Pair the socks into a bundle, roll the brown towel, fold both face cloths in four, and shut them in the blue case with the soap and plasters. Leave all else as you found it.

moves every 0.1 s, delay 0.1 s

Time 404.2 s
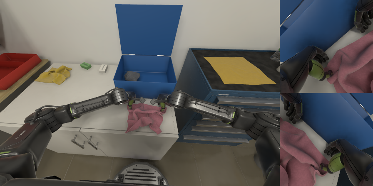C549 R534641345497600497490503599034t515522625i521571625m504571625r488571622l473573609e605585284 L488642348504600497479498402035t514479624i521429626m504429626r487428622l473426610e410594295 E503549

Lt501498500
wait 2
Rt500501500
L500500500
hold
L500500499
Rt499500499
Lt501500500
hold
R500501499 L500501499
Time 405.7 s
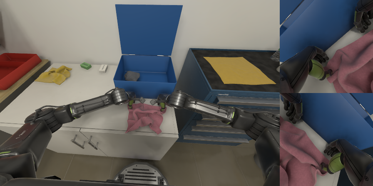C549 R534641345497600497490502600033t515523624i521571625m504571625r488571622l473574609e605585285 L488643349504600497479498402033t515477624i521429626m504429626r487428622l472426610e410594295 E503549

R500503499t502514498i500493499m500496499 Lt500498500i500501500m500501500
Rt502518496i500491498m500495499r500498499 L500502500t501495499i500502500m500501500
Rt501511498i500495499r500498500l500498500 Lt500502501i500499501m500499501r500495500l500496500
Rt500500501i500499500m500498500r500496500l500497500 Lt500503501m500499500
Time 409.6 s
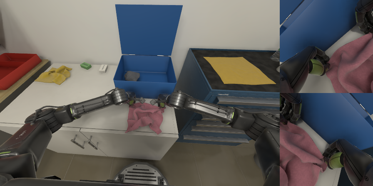C549 R534642346496600498490502600000t514545621i521557625m504555623r488553622l473555609e605586285 L488643349504600498479499402000t517455622i524443625m505444624r487447622l473446610e410594295 E503549

R500485499501500500500t505524487i499482493m500493498r500499500l500499500 L499486498501499499500m500509496
R500476499502500501500 L498477497502500499500r500501500l500501500
R500470498503500501500l500499500 L498471496503500499500t503475486i496518492m500509496
R500468497504500500500t505520489i500485493m501491496r500499500l500499500 L497468496504500500500
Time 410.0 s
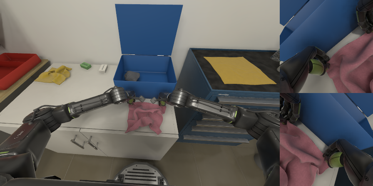C549 R534636345496600499490501600000t514550620i520554624m503557625r488553622l473555609e606583284 L487638348504600499480500402000t517455622i524443625m504444625r487448622l473446610e409593295 E503549

R501467497505500499500 L497467497504500500500
R501467497505500500500e505486502 L497466498504500500500i497519492e495486505
R500467497504500500500t505520489r500499500l500499500 L497467498504500500500e496485506
R499467498504500500500i498484493 L497467498504500500500
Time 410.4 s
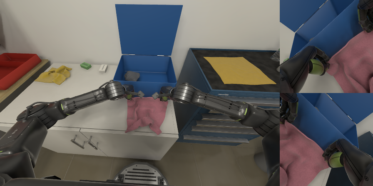C549 R534622344496600506490494599000t514551620i522554624m503557625r488552622l473554609e609579284 L486624347505600505480506402000t517455622i524443625m504444625r487449622l473447610e407588296 E503549

R499467499504500500500m501490496 L497467499504500500500t503474486m501509496
R499466501504500499500 L497466500505500500500i493516493
R499466501504500499500t506521488 L497466500505500500500r500501500l500501500
R499467501505500500500t506521488i500483492 L497467501504500500500m500510496
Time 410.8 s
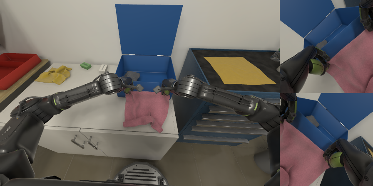C549 R534608344496599512490488599000t513551620i520554625m503556625r488551622l473553609e610573286 L485610347505599512480512403000t516454622i525445625m504444625r487449622l473447610e405583299 E503549

R499468501505500500500r500499500 L497468501504500500500t504475486i498519491
R499467502505501499500e498484506 L497467502505500499500e497485505
R499467503505501499500 L497467502505500499500e498483505
R498468504505500500500 L497467503505500500500t502475486i493518492r500501500l500501500
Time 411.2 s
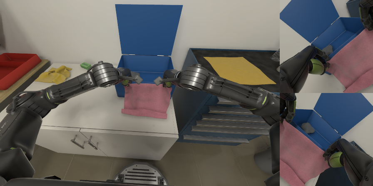C549 R534594346497598519490481598000t513551620i519554625m503556625r488550622l473553609e609568288 L484596349506598518480519404000t518453621i527445625m504449623r487450622l473448610e405577301 E503549

R498468505505500500500 L497468505505500500500t503480488i491516493
R499468507505500500500 L498469506506500500500
R500470508506500499500 L498470507506500500500t504483490i493517493
R500473507505500499500 L498473507505500500500i498521491
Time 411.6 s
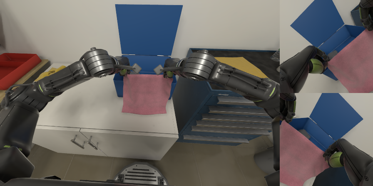C549 R533581348497596526490474596000t513551620i519554625m503556625r488550622l473553609e608562291 L483582351506596526480527406000t513445618i521443626m503450623r487451622l472449610e405571303 E503549

R500478506504501500500 L498478506504500500500
R500484505503501500500 L498484504503500500500m501504498
R500489503503500500500 L498490502502500500500
hold
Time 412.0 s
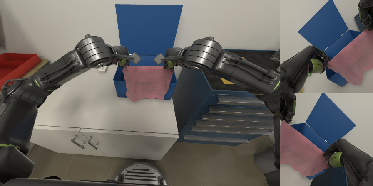C549 R532571351497595532490468594000t513551620i519554625m503556625r488550622l473553609e606558293 L483573354506595532480533408000t514445618i524443626m504450623r487451622l472449610e406567305 E503549

hold
hold
hold
hold
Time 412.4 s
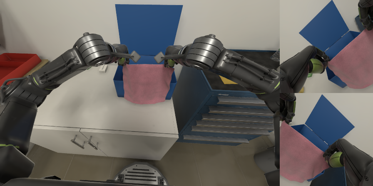C549 R532570352497594533490466594000t513551620i519554625m503556625r488550622l473553609e606558293 L483572355506594533480533408000t514445618i524443626m504450623r487451622l472449610e406567305 E503549

hold
hold
hold
hold
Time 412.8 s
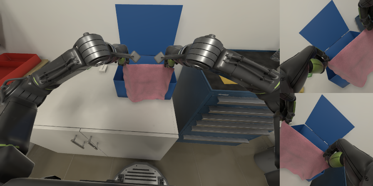C549 R532570352497594533490466594000t513551620i519554625m503556625r488550622l473553609e606558293 L483572355506594533480533408000t514445618i524443626m504450623r487451622l472449610e406567305 E503549

hold
hold
hold
hold
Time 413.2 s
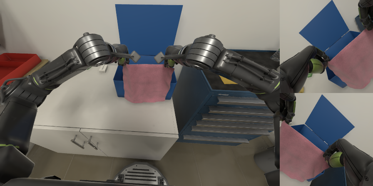C549 R532570352497594533490466594000t513551620i519554625m503556625r488550622l473553609e606558293 L483572355506594533480533408000t514445618i524443626m504450623r487451622l472449610e406567305 E503549

hold
hold
hold
hold
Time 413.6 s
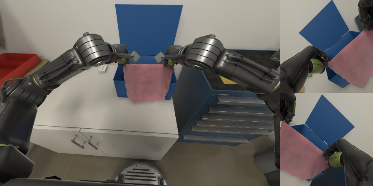C549 R532570352497594533490466594000t513551620i519554625m503556625r488550622l473553609e606558293 L483572355506594533480533408000t514445618i524443626m504450623r487451622l472449610e406567305 E503549

hold
hold
hold
hold
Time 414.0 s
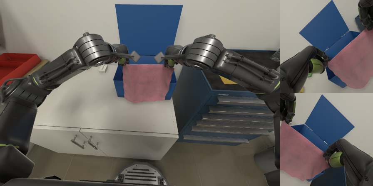C549 R532570352497594533490466594000t513551620i519554625m503556625r488550622l473553609e606558293 L483572355506594533480533408000t514445618i524443626m504450623r487451622l472449610e406567305 E503549

hold
hold
hold
hold
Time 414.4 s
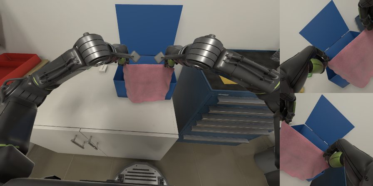C549 R532570352497594533490466594000t513551620i519554625m503556625r488550622l473553609e606558293 L483572355506594533480533408000t514445618i524443626m504450623r487451622l472449610e406567305 E503549

hold
hold
hold
hold
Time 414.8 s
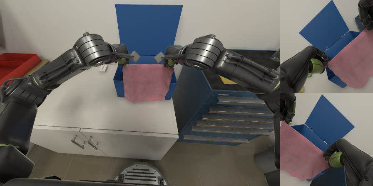C549 R532570352497594533490466594000t513551620i519554625m503556625r488550622l473553609e606558293 L483572355506594533480533408000t514445618i524443626m504450623r487451622l472449610e406567305 E503549

hold
hold
hold
hold
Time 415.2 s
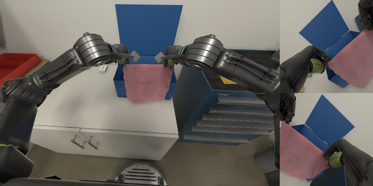C549 R532570352497594533490466594000t513551620i519554625m503556625r488550622l473553609e606558293 L483572355506594533480533408000t514445618i524443626m504450623r487451622l472449610e406567305 E503549

hold
hold
hold
hold
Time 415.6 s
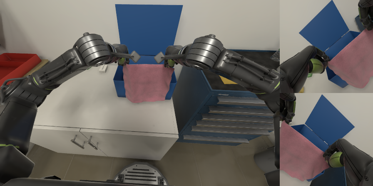C549 R532570352497594533490466594000t513551620i519554625m503556625r488550622l473553609e606558293 L483572355506594533480533408000t514445618i524443626m504450623r487451622l472449610e406567305 E503549

hold
hold
hold
hold
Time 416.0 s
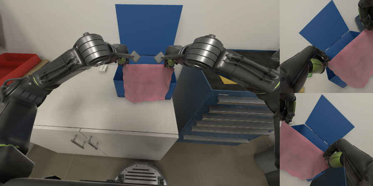C549 R532570352497594533490466594000t513551620i519554625m503556625r488550622l473553609e606558293 L483572355506594533480533408000t514445618i524443626m504450623r487451622l472449610e406567305 E503549

hold
hold
hold
hold
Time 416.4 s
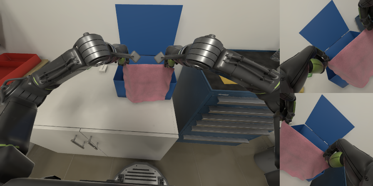C549 R532570352497594533490466594000t513551620i519554625m503556625r488550622l473553609e606558293 L483572355506594533480533408000t514445618i524443626m504450623r487451622l472449610e406567305 E503549

hold
hold
hold
hold
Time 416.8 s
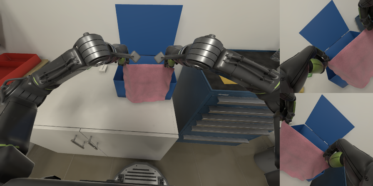C549 R532570352497594533490466594000t513551620i519554625m503556625r488550622l473553609e606558293 L483572355506594533480533408000t514445618i524443626m504450623r487451622l472449610e406567305 E503549

hold
hold
hold
hold
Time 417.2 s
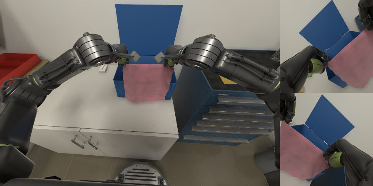C549 R532570352497594533490466594000t513551620i519554625m503556625r488550622l473553609e606558293 L483572355506594533480533408000t514445618i524443626m504450623r487451622l472449610e406567305 E503549

hold
hold
hold
hold
R500500500497501500500 L501500500497500500500
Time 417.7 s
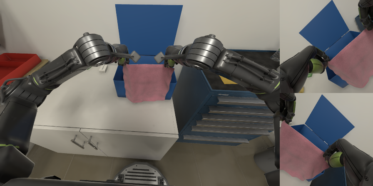C549 R532570352497594533490466594000t513551620i519554625m503556625r488550622l473553609e606558293 L483572355506594533480533408000t514445618i524443626m504450623r487451622l472449610e406567305 E503549

R499500501495501500500 L503500500495500500500
R499499501496500500500 L502499500
R499499499
hold
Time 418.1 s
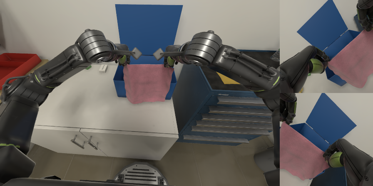C549 R532570352497596529490471595000t513551620i519554625m503556625r488550622l473553609e605557294 L483572355506596529480529406000t514445618i524443626m504450623r487451622l472449610e408566306 E503549

L500499498500500500500
hold
hold
hold
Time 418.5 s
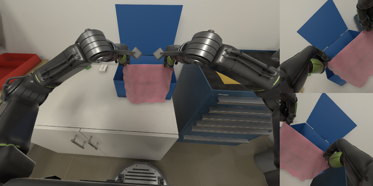C549 R532570352497596529490471595000t513551620i519554625m503556625r488550622l473553609e605557294 L484572355506596528480529406000t514445618i524443626m504450623r487451622l472449610e408566306 E503549

B500501500
B499506500
L499499499 B499514500
B498524500
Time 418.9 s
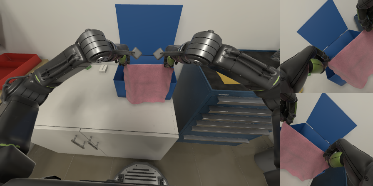C549 R531570352497596528490471595000t513551620i519554625m503556625r488550622l473553609e604557294 L483572355506596528480529406000t514445618i524443626m504450623r487451622l472449610e407566306 E503549

B497533500
B495542500
B495549500
B494555499
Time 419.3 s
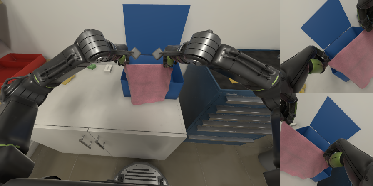C549 R531570352497596528490471595000t513551620i519554625m503556625r488550622l473553609e603557294 L483572355506596528480529406000t514445618i524443626m504450623r487451622l472449610e406566305 E503549

B494559499
B494562499
B494564500
B493565500
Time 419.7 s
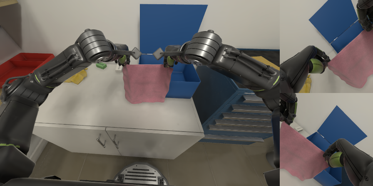C549 R531570352497596529490471595000t513551620i519554625m503556625r488550622l473553609e605557294 L483572355506596528480529406000t514445618i524443626m504450623r487451622l472449610e407566306 E503549

R499499499 B493563500
B494559500
B495555500
B495550499
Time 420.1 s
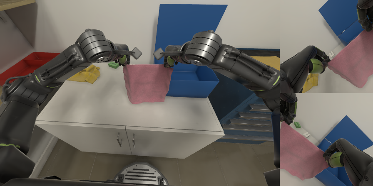C549 R532570352497596529490471595000t513551620i519554625m503556625r488550622l473553609e606557294 L484572355506596528480529406000t514445618i524443626m504450623r487451622l472449610e409566306 E503549

B496543499
B497535500
B497526500
B498517500
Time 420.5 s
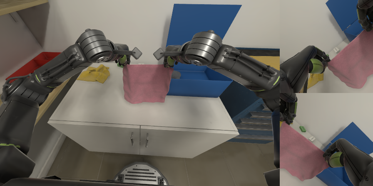C549 R532570352498596529490471595000t513551620i519554625m503556625r488550622l473553609e606557294 L484572355506596528480529406000t514445618i524443626m504450623r487451622l472449610e409566306 E503549

hold
hold
hold
hold
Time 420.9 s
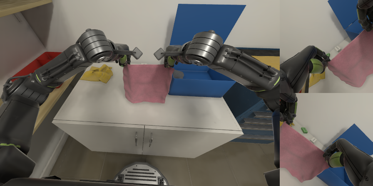C549 R532570352497596529490471595000t513551620i519554625m503556625r488550622l473553609e606558293 L484572355506596528480529406000t514445618i524443626m504450623r487451622l472449610e409566306 E503549

hold
hold
hold
hold
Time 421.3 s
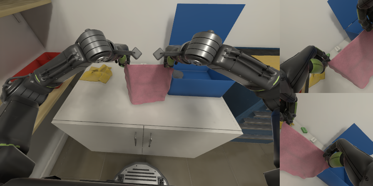C549 R532570352497596529490471595000t513551620i519554625m503556625r488550622l473553609e605557294 L483572355506596528480529406000t514445618i524443626m504450623r487451622l472449610e408566306 E503549

hold
hold
hold
hold
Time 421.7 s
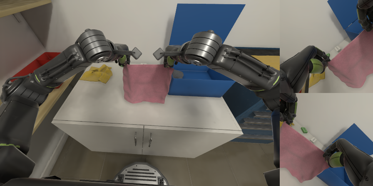C549 R531570352497596529490471595000t513551620i519554625m503556625r488550622l473553609e605557294 L483572355506596528480529406000t514445618i524443626m504450623r487451622l472449610e408566306 E503549

hold
hold
hold
hold
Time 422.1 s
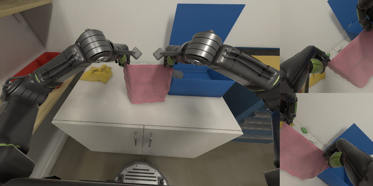C549 R532570352497596529490471595000t513551620i519554625m503556625r488550622l473553609e605557294 L483572355506596528480529406000t514445618i524443626m504450623r487451622l472449610e408566306 E503549

R499505501 L499504501
R499511505 L499511504499500500500
R498518509499500500500 L498518508
R497521512498500501500 L497521512499500500500
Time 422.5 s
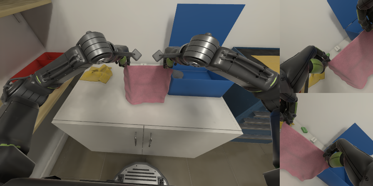C549 R531573353497596528490471595000t513551620i519554625m503556625r488550622l473553609e605559294 L483574356506596528480528406000t514445618i524443626m504450623r487451622l472449610e407567305 E503549

R497523515498500501500 L496523515498500500500
R497523518498500500500 L496523517498500500500
R496523520498500500500 L496523520497500500500
R495521522498500500500 L495521522497500500500
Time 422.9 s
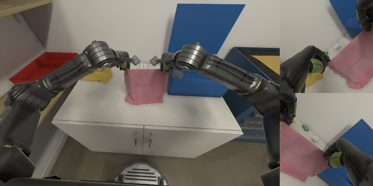C549 R530583360497597525490475596000t513551620i519554625m503556625r488550622l473553609e602564295 L482584362506597525480526405000t514445618i524443626m504450623r487451622l472449610e407572304 E503549

R496521523497500500500 L495520524497500500500
R497520524497500500500 L496519525497500500500
R497520524497500500500e487505507 L498520524497500500500
R499520524497500500500e487503507 L499520524497500500500
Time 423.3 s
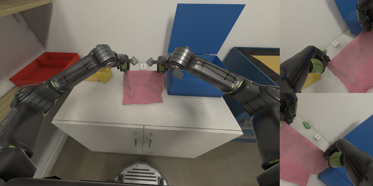C549 R528593370496598520490479597000t513551620i519554625m503556625r488550622l473553609e597568297 L480594373506598520480521404000t514445618i524443626m504450623r487451622l472449610e409575304 E503549

R500519524497500501500 L500520524497500500500
R500520524497500501500 L500520524497500500500
R501520524497500500500 L500520524497500500500
R501520524497500500500 L501519524497500500500
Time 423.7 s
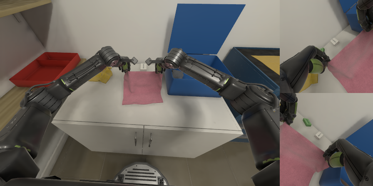C549 R528602381496599515490485598000t513551620i519554625m503556625r488550622l473553609e591570300 L480603383506599514480515403000t514445618i524443626m504450623r487451622l472449610e414577305 E503549

R501520524498501500500 L501519523497500500500
R501520524498501500500 L501520523498500500500
R501520523497500500500 L502520523498500500500
R502520522497500500500 L502520523498500500500
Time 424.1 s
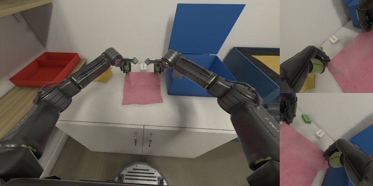C549 R528612392496599510490489599000t513551620i519554625m503556625r488550622l473553609e582572304 L480613394506599510480511403000t514445618i524443626m504450623r487451622l472449610e422578308 E503549

R502518520498500500500 L502518521498500500500
R501516518499500500500 L502515517498500500500
R501511513 L502511512
R501507508500500500500 L501507508500500501500
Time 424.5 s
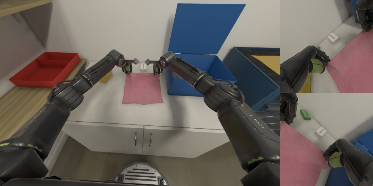C549 R528620401495600506490494599000t513551620i519554625m503556625r488550622l473553609e571573306 L480622403506600505480506402000t514445618i524443626m504450623r487451622l472449610e433577311 E503549

R501503503
L500499500500500500500
hold
hold
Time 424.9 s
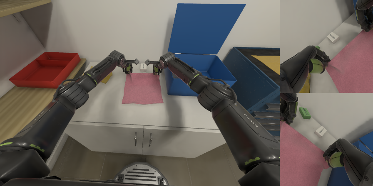C549 R529623403495600505490494599000t513551620i519554625m503556625r488550622l473553609e567573307 L481624406505600505480506402000t514445618i524443626m504450623r487451622l472449610e437577312 E503549

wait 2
L500498498
R501498498 L500498497
hold
L500498498
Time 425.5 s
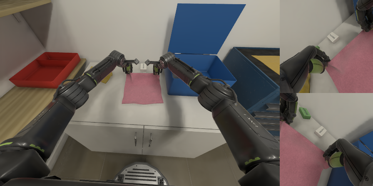C549 R529623403495600506490494599000t513551620i519554625m503556625r488550622l473553609e568573307 L481624405505600505480506402000t514445618i524443626m504450623r487451622l472449610e437577312 E503549

hold
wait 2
R500494495502500500500 L500494494502499500500
R500489490504499500500 L500489489504499500500e483502497
R500487485506499500500 L499487484506499500500e475504494
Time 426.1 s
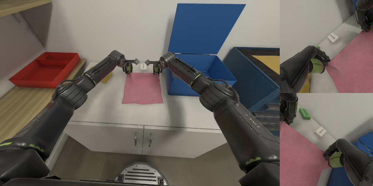C549 R529621402495600508490492599000t513551620i519554625m503556625r488550622l473553609e569573307 L481622404505600507480508402000t514445618i524443626m504450623r487451622l472449610e435577311 E503549

R500486481507499500500e528501492 L499485479508498500500e473507491
R500487476508498500500 L499487474508498499500e472510488
R500488473508498500500 L499489471508499499500e473510487
R499493470507499500500 L499492469508499500500
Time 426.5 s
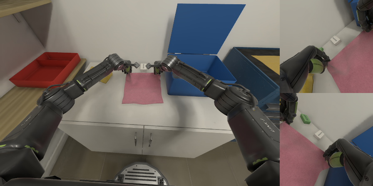C549 R529616395496598519487481597000t513551620i519554625m503556625r488550622l473553609e582574303 L481617396506598518483519403000t514445618i524443626m504450623r487451622l472449610e423580308 E503549

R499495470507499500500 L500494469508499500500
R500500471508498500500 L500500469508499500500
R500504472508498500500 L499505470507498500500
R499510472507499501500 L499510471507498500500
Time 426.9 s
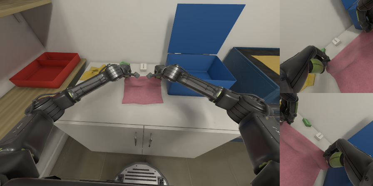C549 R529615383496595531485469594000t513551620i519554625m503556625r488550622l473553609e593579297 L481616383505595531484531406000t514445618i524443626m504450623r487451622l472449610e413585301 E503549

R499513472506499501500e514514484 L500513472507499500500
R499515473506499500500 L500516472506500500500
R499515474506499500500 L499516473506500500500
R499517475505499500500 L499517475506500500500e491513484
